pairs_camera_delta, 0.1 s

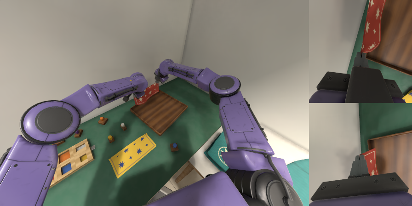R 24 -171 806, -24 21 95, 61 79 -2, 2. L -128 -55 695, -24 22 95, 61 79 -3, 2. Base. Camera 617, 0 -70 -72

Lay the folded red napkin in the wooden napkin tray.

R: position x=-1 y=+19 z=+25 rotation rx=+0.7 ry=-0.3 rz=+0.1 grip=-2 | L: position x=-1 y=+19 z=+25 rotation rx=+0.8 ry=-0.3 rz=+0.0 grip=-2 | base forward=+0 left=+0 turn_left=+0.0
